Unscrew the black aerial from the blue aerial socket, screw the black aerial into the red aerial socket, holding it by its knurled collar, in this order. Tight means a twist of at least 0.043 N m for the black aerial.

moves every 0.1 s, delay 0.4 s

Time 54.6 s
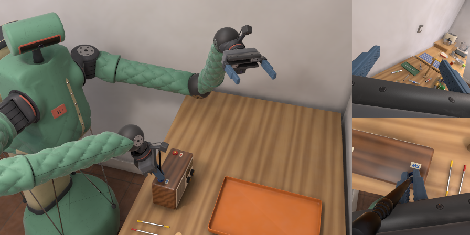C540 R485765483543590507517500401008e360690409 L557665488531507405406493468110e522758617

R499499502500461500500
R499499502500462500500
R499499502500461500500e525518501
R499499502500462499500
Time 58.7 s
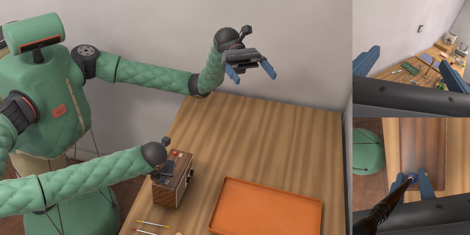C540 R484766484511590542597500475024e366703406 L557665488531507405405493468110e522758617

R501499499500540500500
R500498499500539500500
R500498499500540500500e516468519
R499498500499540500500e521479515
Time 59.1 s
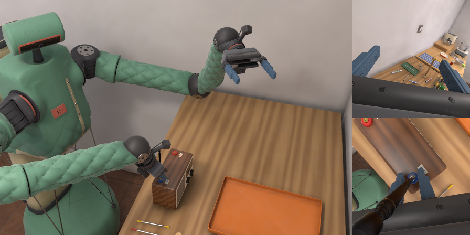C540 R484766483535590527562500421024e357694407 L557665488531507405405493468110e522758617

R499498500499542501500e527507503
R499500499500545501500e534526495
R500500497500548500500
R499499498500549500500
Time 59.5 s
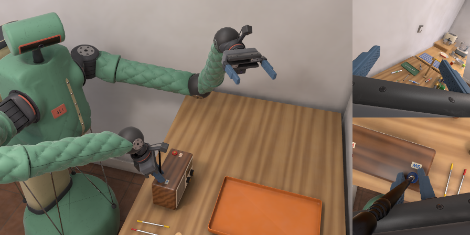C540 R485766482544590505511500401024e358680414 L557665488531507405405493468110e522758617

R497497500499551500500
R497497501499552500500e544483527
R497498501499551500500
R497499500500551501500e540490526
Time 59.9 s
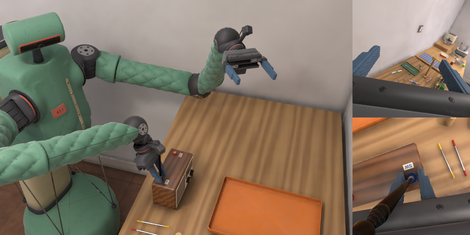C540 R485766481537590478448500415024e369683415 L557665487531508405405493468110e522758617

R497499500500545501500
R498498500500534500500
R498499501500521500500
R498499501500509500500
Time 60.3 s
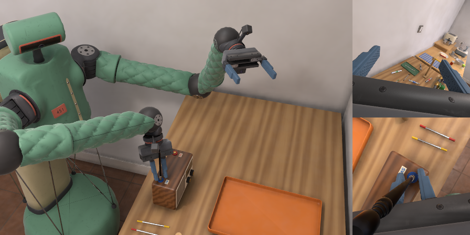C540 R484765481513590458404500472024e384675425 L557665488531507405406493468110e522758617

hold
hold
R499498500
R499498500500500500476
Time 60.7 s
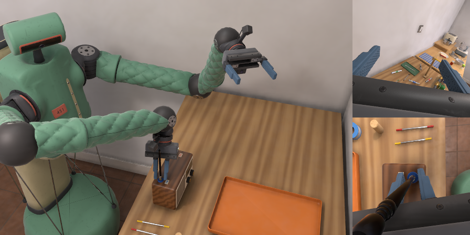C540 R483766481493590457401500514024e392673431 L557665488531507405405493468110e522758617

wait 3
R499498501500497500500
R499498501500489500500
R500498501500478500500e495505494
R500499501500469500500
R501499501500463500500
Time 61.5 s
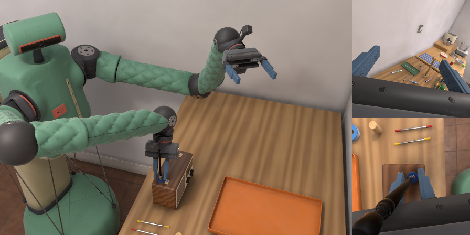C540 R483765481493590457401500515024e393673431 L557665488531507405406493468110e522758617

R501499501500461500500e480513482
R501499502500461500500
R501499502500461500500e477516481
R501498502500460500500
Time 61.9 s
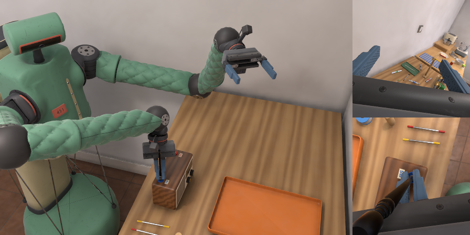C540 R484765481508590457402500481008e389673429 L557665488531507405405493468110e522758617

R500498502500460500500
R500498503500462500500e476521481
R500498503500461500500
R500498503500461500500e479522484
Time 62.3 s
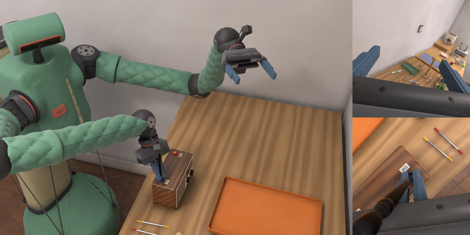C540 R484765481530590468427500431008e378678421 L557665488531507405405493468110e522758617

R500498503500461499500
R500498503500461500500
R499498503500461500500e490524489
R499498503500462499500
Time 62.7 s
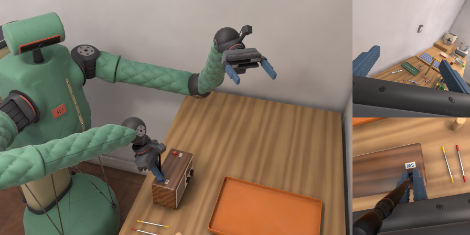C540 R485765482542590489475500403008e366686413 L557665488531507405405493468110e522758617

R499498503500461499500
R499498502500462500500e506523494
R500498502500461500500
R500498502500462500500
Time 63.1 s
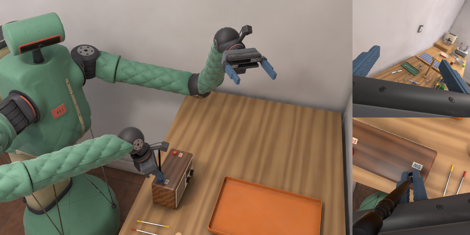C540 R484765483542590513530500405008e358695407 L557665488531507405405493468110e522758617

R499498502500461500500e521519499
R498498503500461500500
R498498502500461499500
R498499502500461500500e532514505
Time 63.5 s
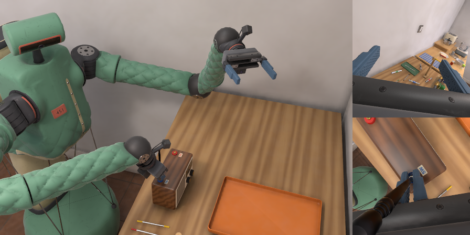C540 R484765483528590534576500435008e357703404 L557665488531507405406493468110e522758617

R498499502500461500500
R499498502500462500500
R498499501500462500500e535507510
R498498501499461500500
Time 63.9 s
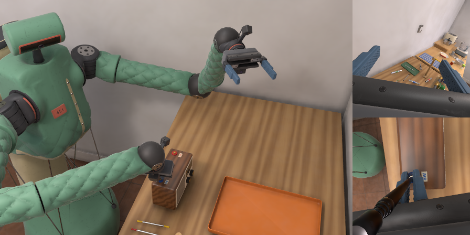C540 R483765483507590544599499486008e364710404 L557665488531507405406493468110e522758617

R499498501499460500500
R499498501499461500500e536503514
R499497501500461500500
R499495500500461500500
